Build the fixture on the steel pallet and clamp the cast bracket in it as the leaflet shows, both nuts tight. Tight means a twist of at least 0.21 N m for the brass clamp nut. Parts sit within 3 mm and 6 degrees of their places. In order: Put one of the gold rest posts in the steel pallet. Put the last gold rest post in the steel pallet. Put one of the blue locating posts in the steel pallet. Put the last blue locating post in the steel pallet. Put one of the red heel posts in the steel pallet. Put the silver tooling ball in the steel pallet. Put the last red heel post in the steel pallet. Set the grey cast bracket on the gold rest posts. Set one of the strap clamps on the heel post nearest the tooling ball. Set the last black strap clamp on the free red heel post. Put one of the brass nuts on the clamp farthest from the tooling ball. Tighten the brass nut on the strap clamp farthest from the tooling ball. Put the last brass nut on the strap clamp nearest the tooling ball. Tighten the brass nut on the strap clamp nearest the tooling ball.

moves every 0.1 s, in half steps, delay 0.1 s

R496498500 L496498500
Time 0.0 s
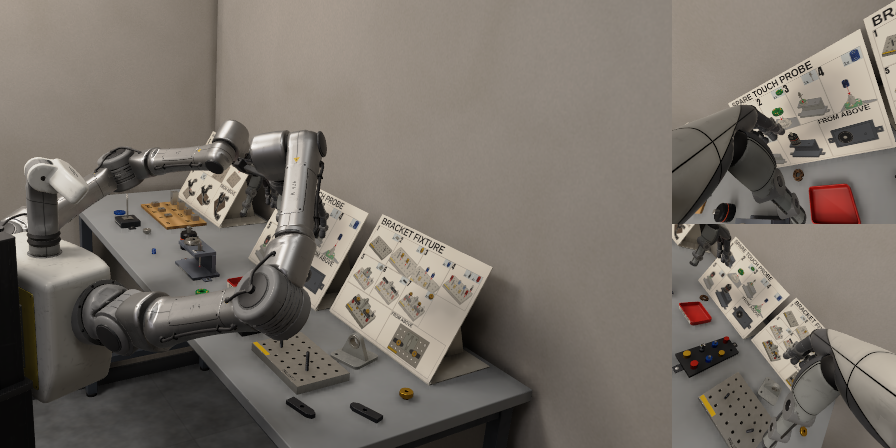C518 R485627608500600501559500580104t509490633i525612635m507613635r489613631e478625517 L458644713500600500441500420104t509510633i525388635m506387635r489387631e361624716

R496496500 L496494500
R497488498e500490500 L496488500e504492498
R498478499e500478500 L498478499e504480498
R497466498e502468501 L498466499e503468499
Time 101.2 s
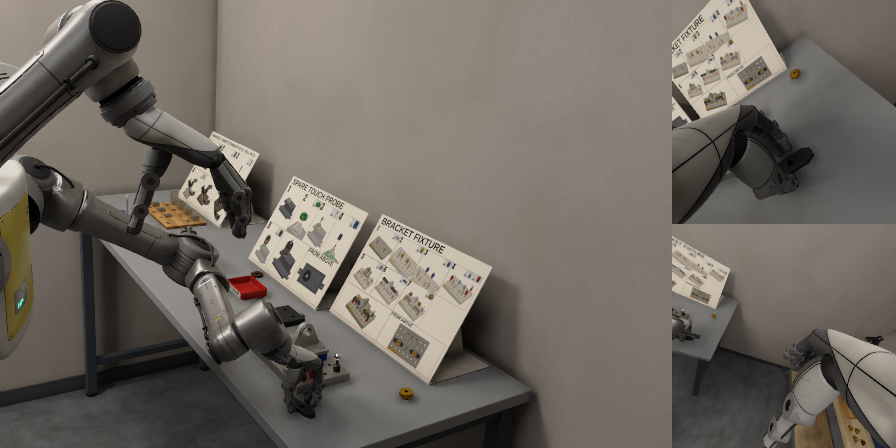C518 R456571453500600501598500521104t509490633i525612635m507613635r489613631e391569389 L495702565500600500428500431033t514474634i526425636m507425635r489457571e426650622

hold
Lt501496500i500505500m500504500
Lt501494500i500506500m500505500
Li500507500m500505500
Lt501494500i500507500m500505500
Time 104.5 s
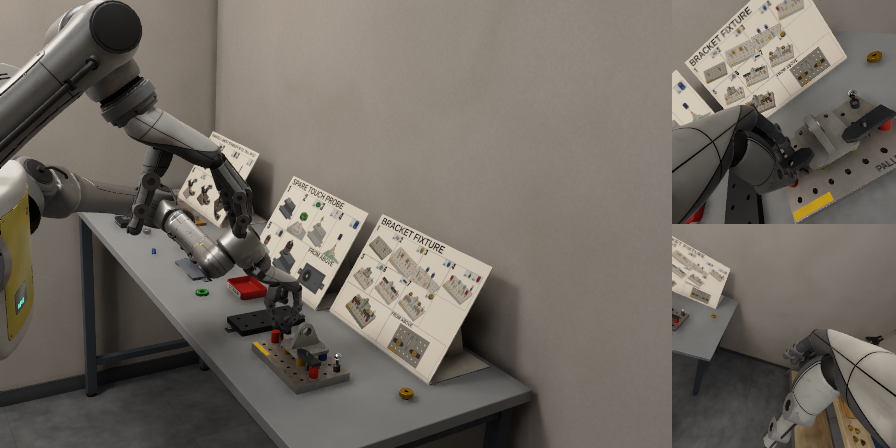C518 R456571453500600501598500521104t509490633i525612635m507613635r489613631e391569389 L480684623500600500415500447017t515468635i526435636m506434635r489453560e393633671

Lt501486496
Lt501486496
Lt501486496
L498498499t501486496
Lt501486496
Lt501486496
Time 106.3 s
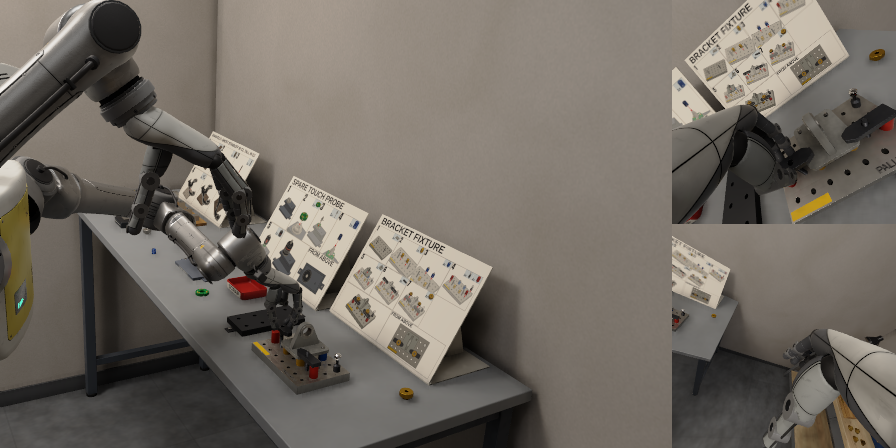C518 R456571453500600501598500521104t509490633i525612635m507613635r489613631e391569389 L480686623500600500416500445017t515468635i526435636m506434635r489453560e393634670

L499508502t500486496m500505498
L499510502t500486496
L497510501t500486496
L497510501t500486496
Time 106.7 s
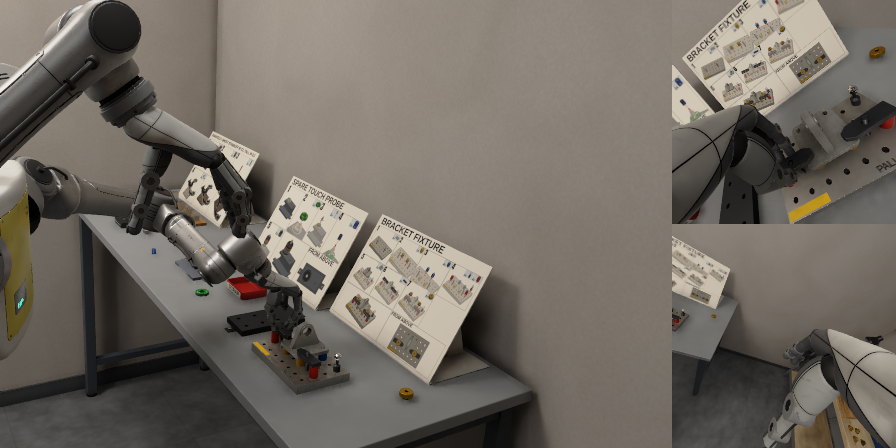C518 R456571453500600501598500521104t509490633i525612635m507613635r489613631e391569389 L481688623500600500416500445017t515468635i526435636m507434635r489453560e393635670

L497510501t500486496
Lt500486496
Lt500486496
Lt500486496
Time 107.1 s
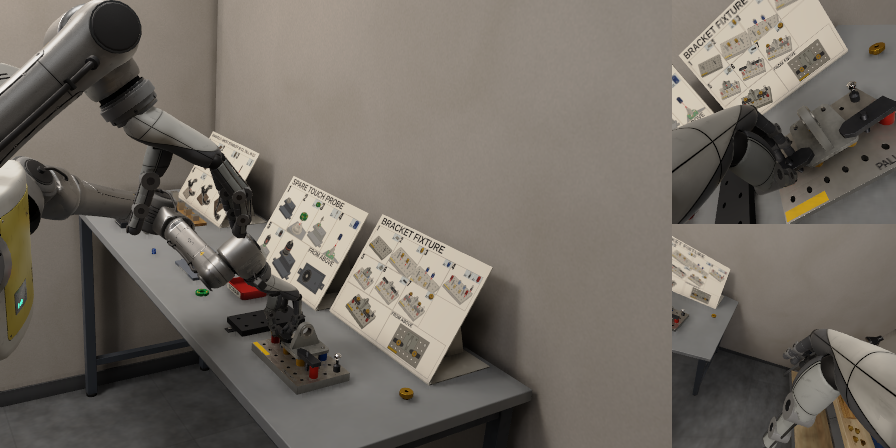C518 R456571453500600501598500521104t509490633i525612635m507613635r489613631e391569389 L481690623500600500416500445017t515468635i526435636m507434635r489453560e392636670

Lt500486496
L497500501t500489497i499506498m500504498
Lt500496499i500502499m500501499
Lt500501500i500499500m500499500
hold
Lt500501500i500499500m500499500
Lt500501500i500499500m500499500
Lt500503500i500497500m500497500
Lt499506500i499492500m500494500r500501503
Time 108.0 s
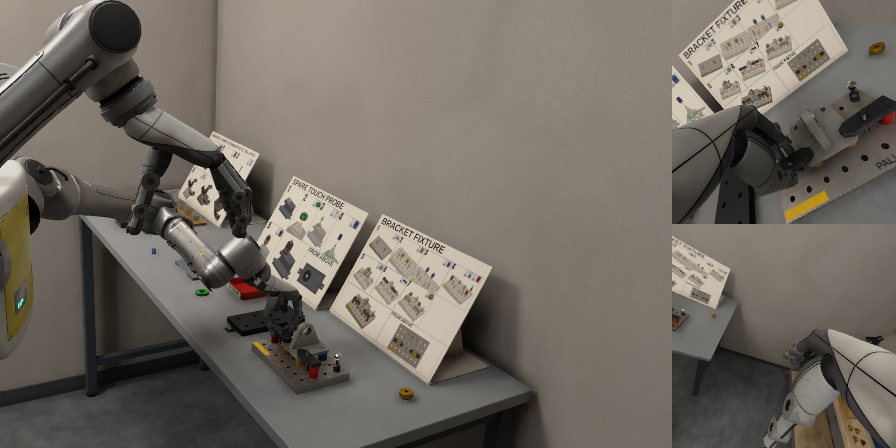C518 R456571453500600501598500521104t509490633i525612635m507613635r489613631e391569389 L480690623500600500416500445022t515470635i526433636m507432635r489453560e392637670

Lt499505500m500494500r500503506
Lt500502499r500503507
Lr500502507
Lt500499500
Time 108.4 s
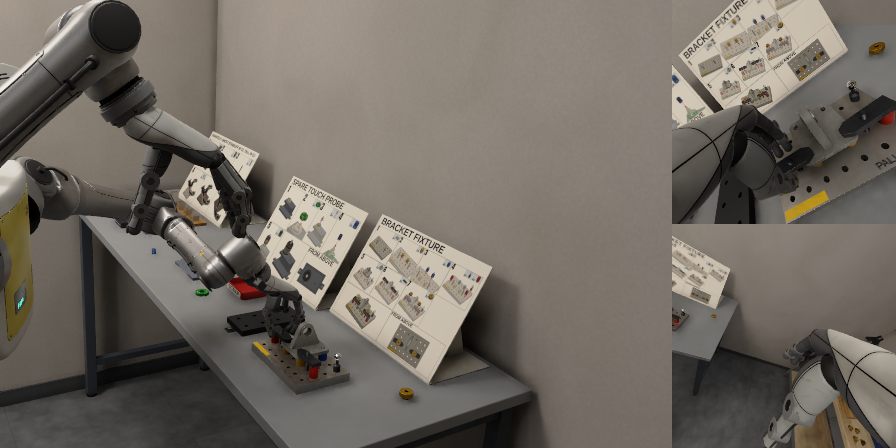C518 R456571453500600501598500521104t509490633i525612635m507613635r489613631e391569389 L480690623500600500416500445033t514475634i525425636m507426635r489456567e392637670

L497494501r500500503
L496474502498502499500e504480505
L495452509498504499500
L482436531500510500500
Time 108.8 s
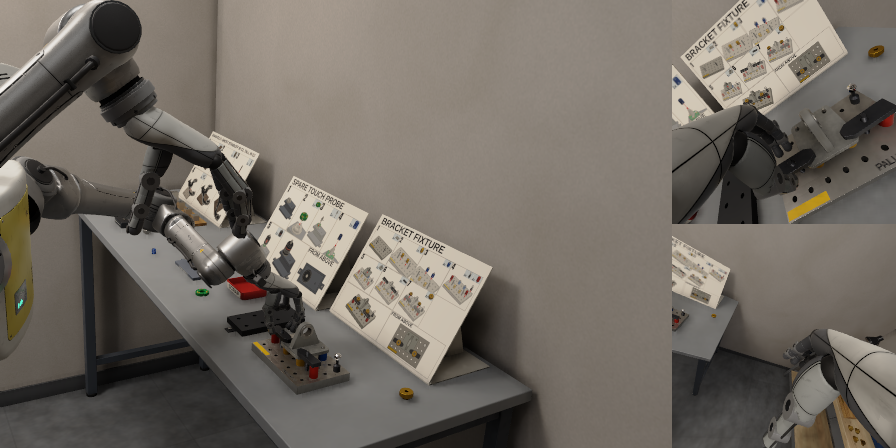C518 R456571453500600501598500521104t509490633i525612635m507613635r489613631e391569389 L480686624500600500416500446033t514474634i525425636m507425635r489456571e392633671

L466434554500518500500
L454450575500520500500
L450472582500518500500
L459488571500514500500e426450536
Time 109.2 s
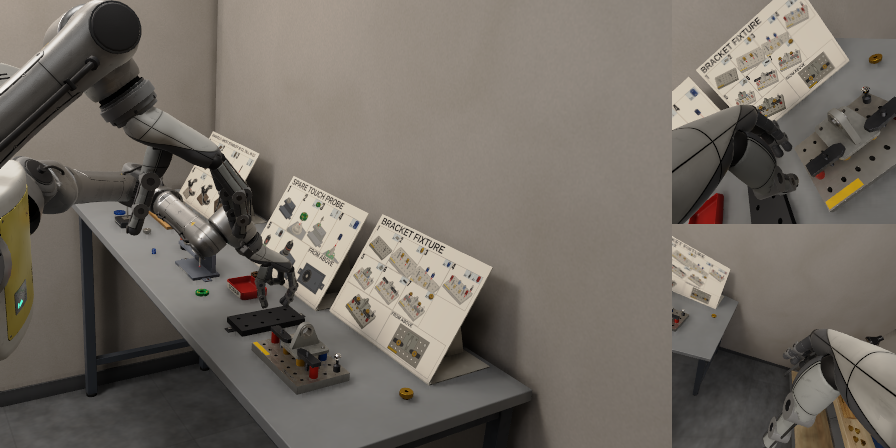C518 R456571453500600501598500521104t509490633i525612635m507613635r489613631e391569389 L474676635500600500410500456033t514474634i525425636m507425635r489456571e382624679

L471496550500510500500e448462523
L485500526499506502500e473484510
hold
hold
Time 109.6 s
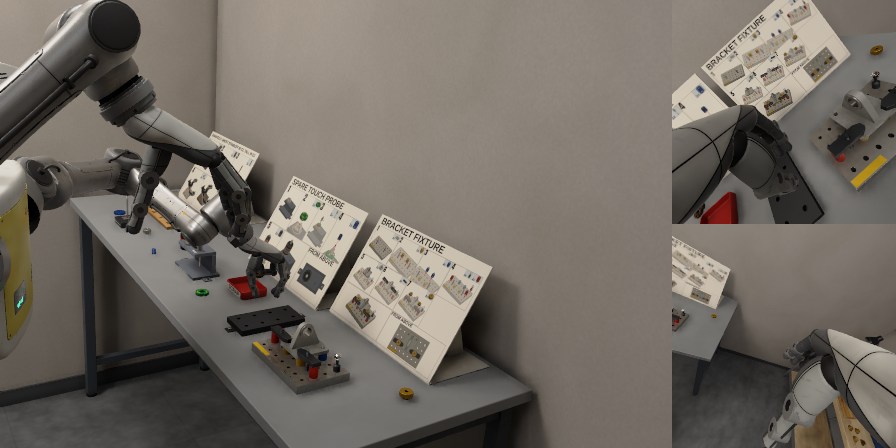C518 R456571453500600501598500521104t509490633i525612635m507613635r489613631e391569389 L469675644500600500407500462033t514474634i525425636m507425635r489456571e370617684

hold
hold
B500505500
B501513500
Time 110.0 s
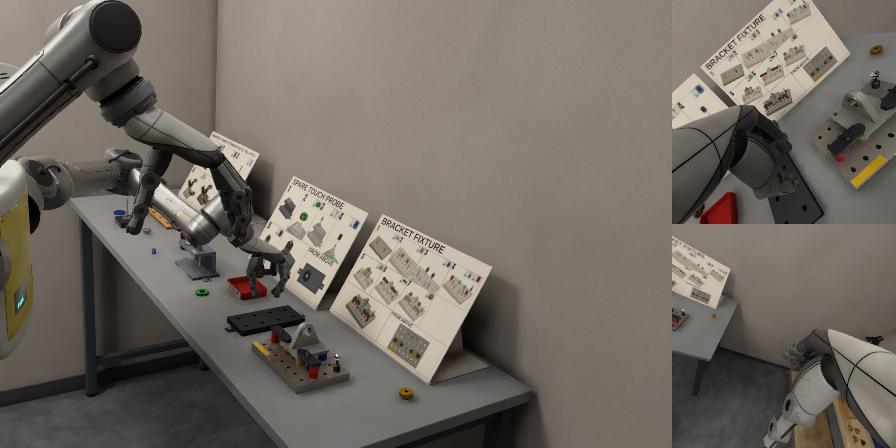C518 R456571453500600501598500521104t509490633i525612635m507613635r489613631e391569390 L468675644500600500407499462033t514474634i525425636m507425635r489456571e370617684

B502522500
B503531500
L498502508498500499500 B503541500
B504549500
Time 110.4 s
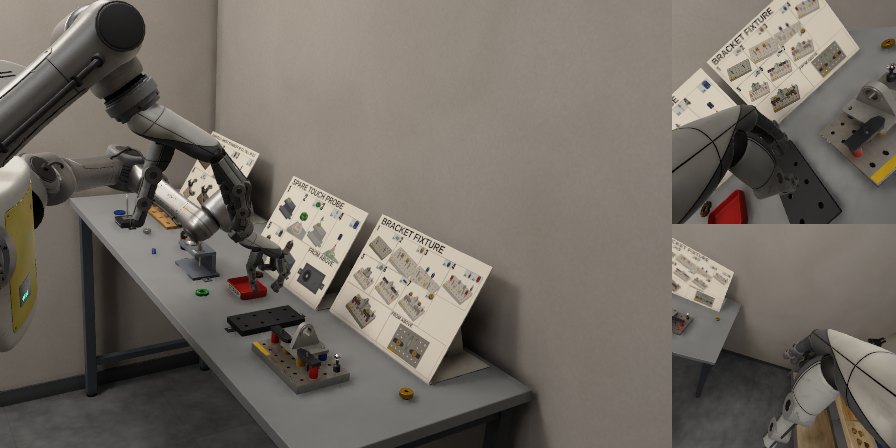C518 R455571463500600501598500521104t509490633i525612635m507613635r489613631e390569397 L467675654500600500407500462033t514474634i525425636m507425635r489456571e369617692

B504555500
B504560500
B505566500
B506570500
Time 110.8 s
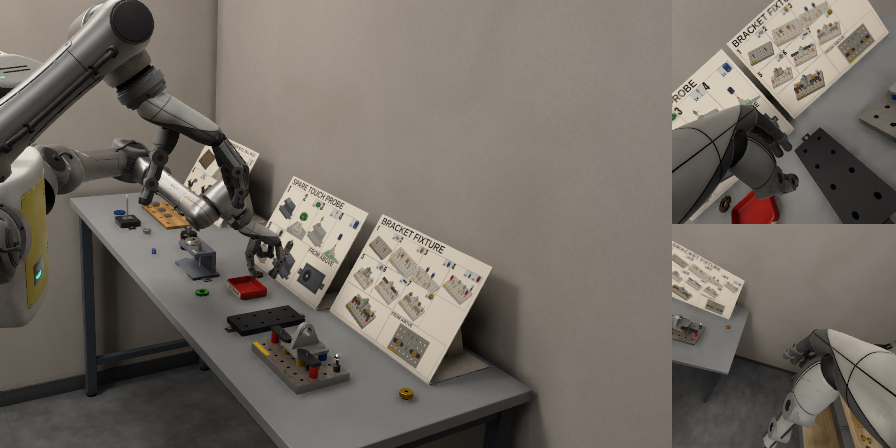C518 R451571487500600501598500521104t509490633i525612635m507613635r489613631e387569419 L464675677500600500407500462033t514474634i525425636m507425635r489456571e366617714

B506572500
B505573501
B505573501
B505571500
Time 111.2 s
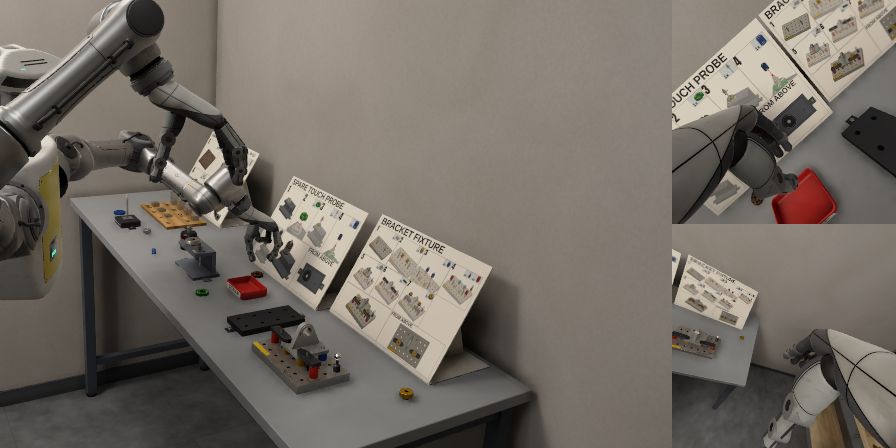C518 R448571517500600501598500521104t509490633i525612635m507613635r489613631e383569449 L460676707500600499408500462033t514474634i525425636m507425635r489456571e362617743

B506568500
B505564500
B505558500
B504552500
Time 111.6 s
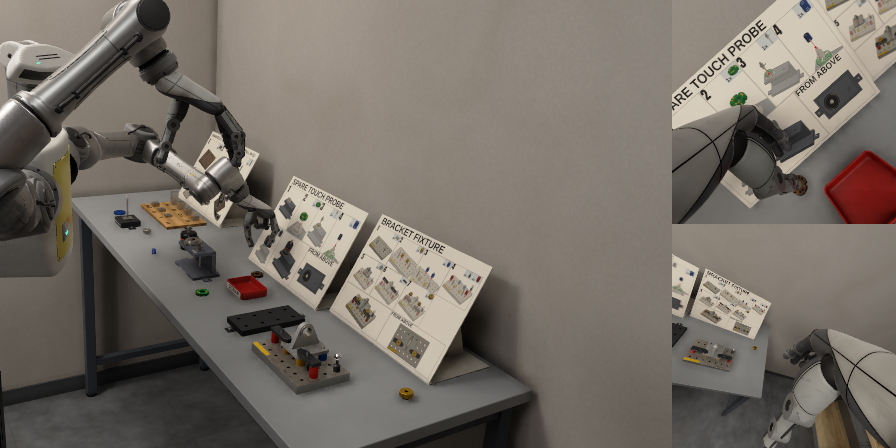C518 R443570548500600501598500521104t509490633i525612635m507613635r489613631e379569483 L456676738500600499408500462033t514474634i525425636m507425635r489456571e357617778

B503545501
L498496496 B502537500
B502528500
B502518500
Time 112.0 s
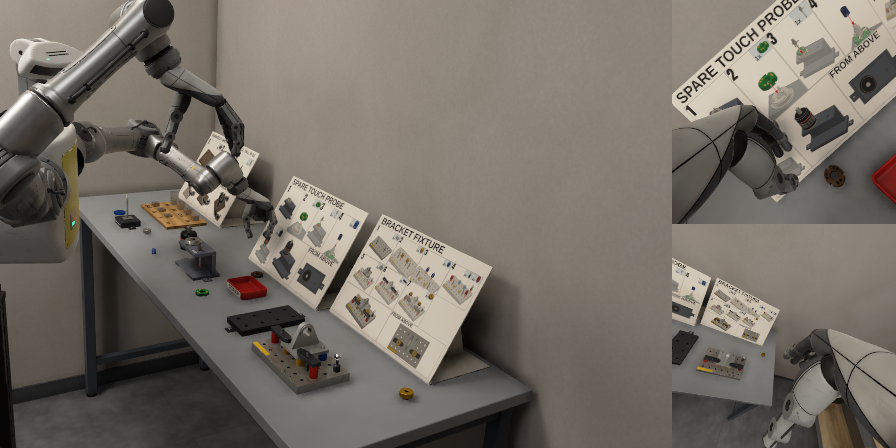C518 R441570563500600500598500521104t509490633i525612635m507613635r489613631e377569496 L453675753500600499408500462033t514474634i525425636m507425635r489456571e355617791

B501508500
hold
hold
hold
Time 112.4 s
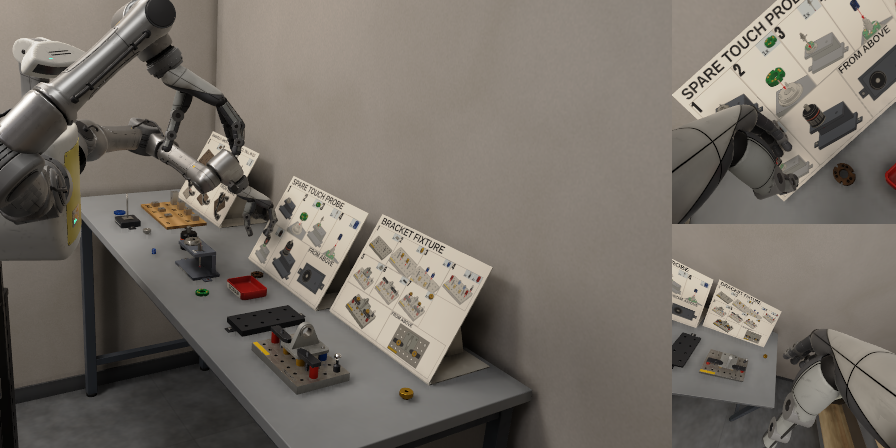C518 R441571565500600501598500521104t509490633i525612635m507613635r489613631e376569501 L453675756500600499408500462033t514474634i525425636m507425635r489456571e355617796

hold
hold
hold
hold
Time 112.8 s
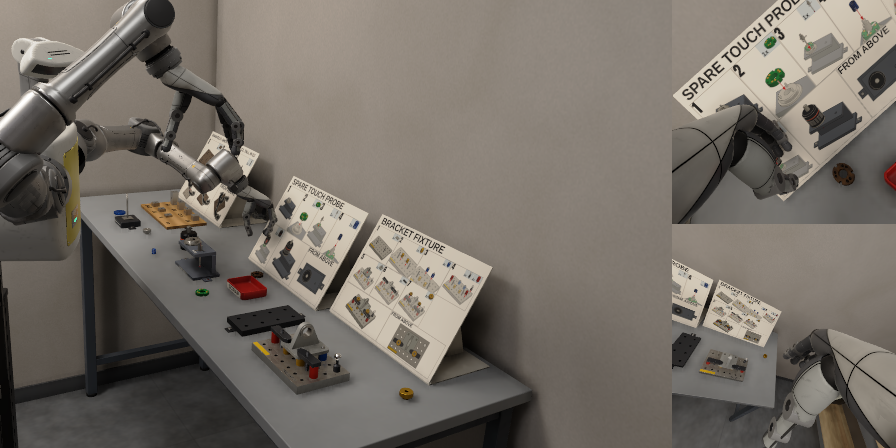C518 R441571566500600501598500521104t509490633i525612635m507613635r489613631e376569501 L453675756500600499408500462033t514474634i525425636m507425635r489456571e354617796

hold
hold
hold
L482494527500498500500t500501500i500499500m500498500
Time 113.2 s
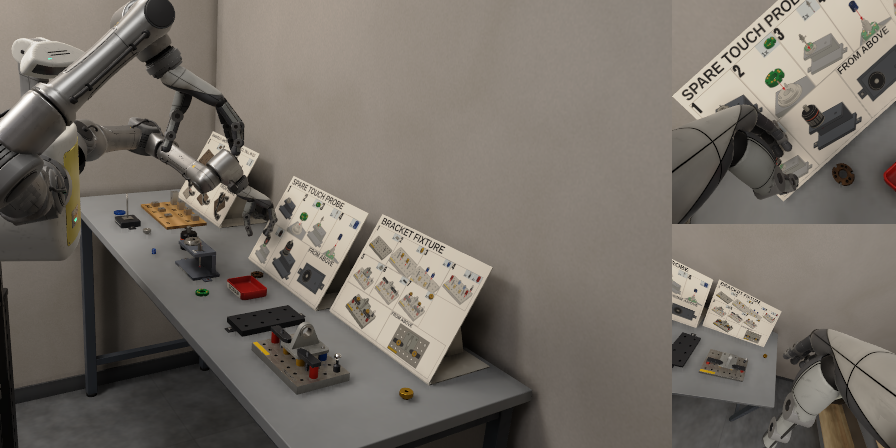C518 R441571565500600501598500521104t509490633i525612635m507613635r489613631e376569501 L453675756500600499408500462033t514474634i525425636m507425635r489456571e354617796

L466490554500496500500
L454488580500496500500
L450486594500494500500
L456488604500494500500
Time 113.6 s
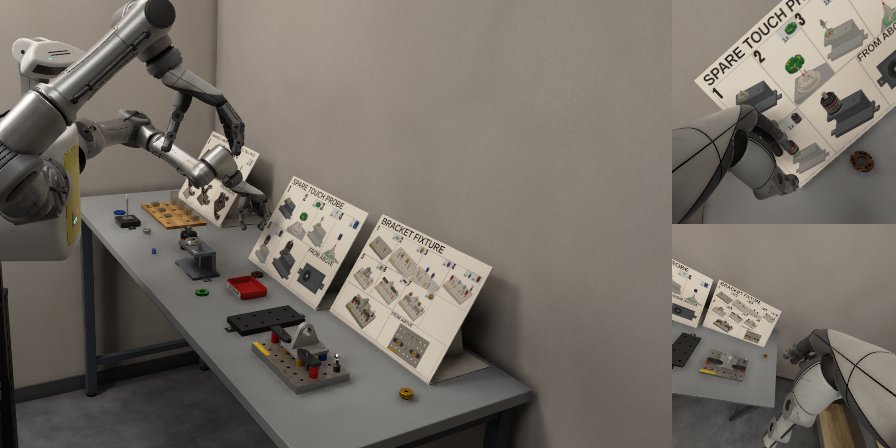C518 R441571565500600501598500521104t509490633i525612635m507613635r489613631e376569501 L445673770500600500409500459035t514475635i525424636m507423635r489456571e342608799

L464490606500494500500
L476492609500494500500
L484494611500494500500
L498496612501494498500e487476499
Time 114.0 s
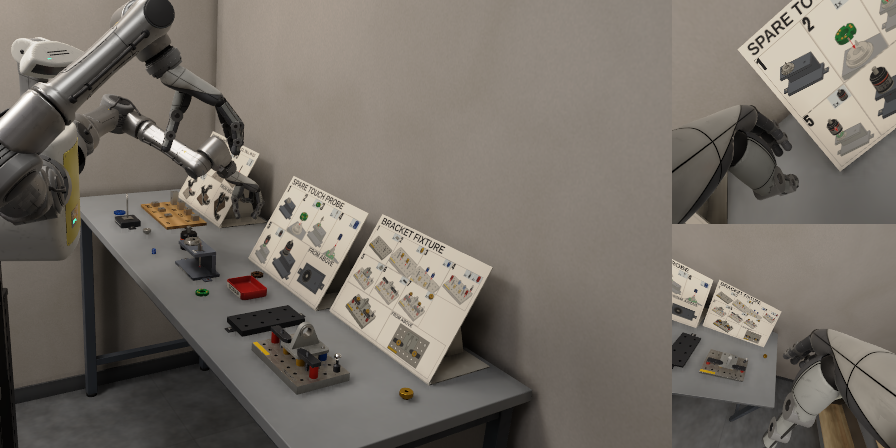C518 R441571565500600501598500521104t509490633i525612635m507613635r489613631e376569501 L440672790499600499410499456035t514475635i525424636m507423635r489456571e333601799

L508500611501494498500
L520504609501492498500
L531510606502492501500
L543518601502494501500
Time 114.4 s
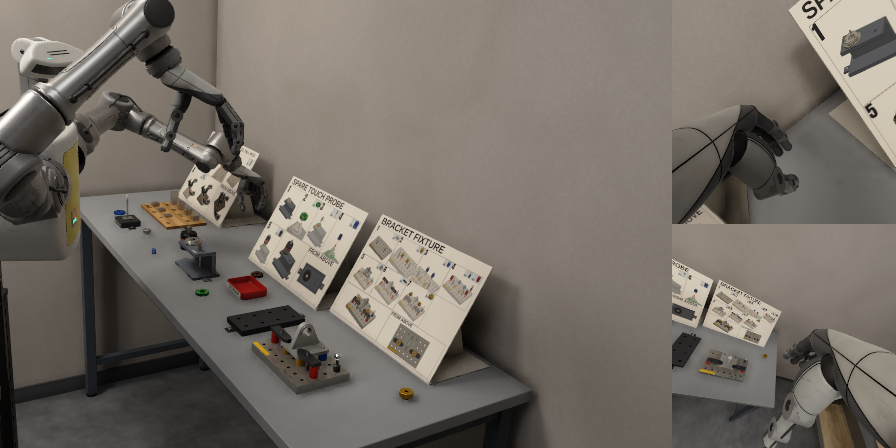C518 R441571565500600501598500521104t509490633i525612635m507613635r489613631e376569501 L444673816500600499413499451035t514475635i525424636m507423635r489456571e335600799

L550524594503494499500
L555536585503494499500
L557546577503494499500
L553564561503494499500
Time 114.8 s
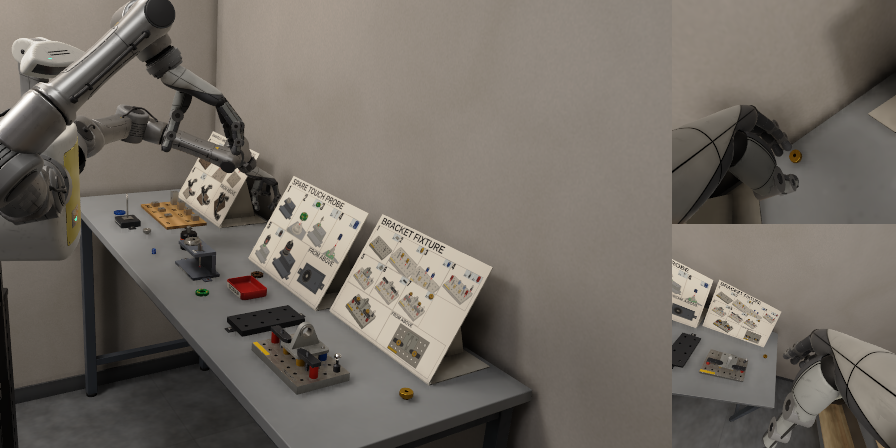C518 R441571565500600501598500521104t509490633i525612635m507613635r489613631e376569501 L453679833499600498414499448035t514475635i525424636m507423635r489456571e345608798

L543574546504494498500
L525568524504494498500
L511550509
L503528499
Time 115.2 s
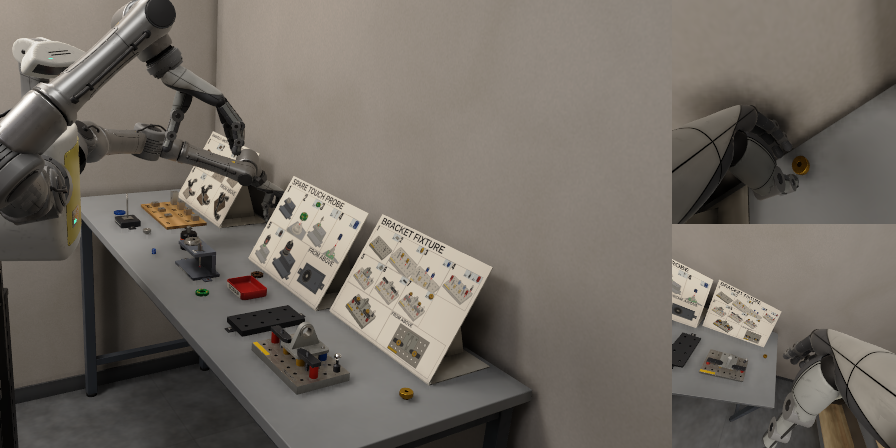C518 R441571565500600501598500521104t509490633i525612635m507613635r489613631e376569501 L460692841500600499416500445033t514475635i525424636m507427635r489456571e359620794

hold
L504508498m499495501
L504504498
L505506496m499493501
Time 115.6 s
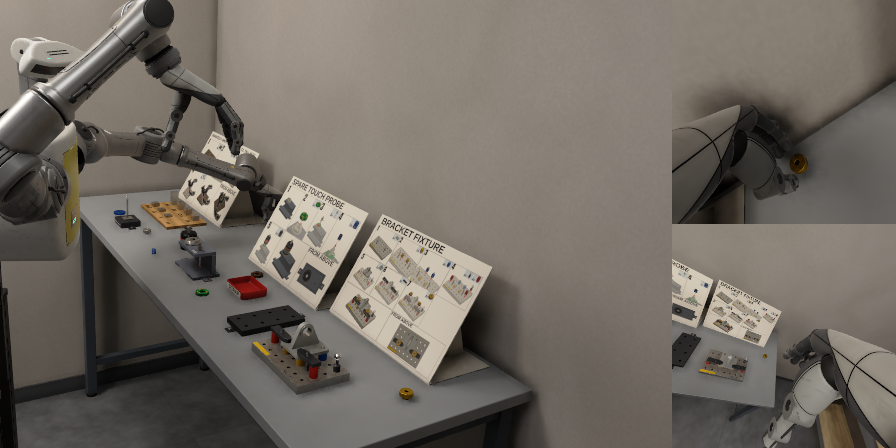C518 R441571565500600501598500521104t509490633i525612635m507613635r489613631e376569501 L460695841502600501417502445033t514475635i525424636m507427635r489456571e360623793

L509516496497500505500m500493501
L516530496m500492501
L516538496m501491501
L514538496497502505500m501488501
